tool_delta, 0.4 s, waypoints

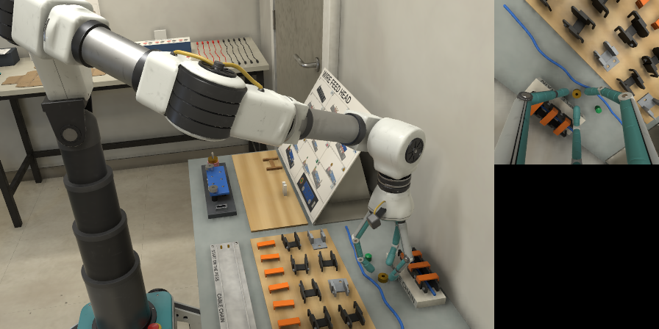R 250 683 755, 0 100 0, -38 0 92, 37, tips 0 -25 200, 22 12 199, -22 13 199. Camera 715, -3 49 87, 100 5 0

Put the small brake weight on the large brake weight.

R501499508500500500490t500506500i496498500m504498500
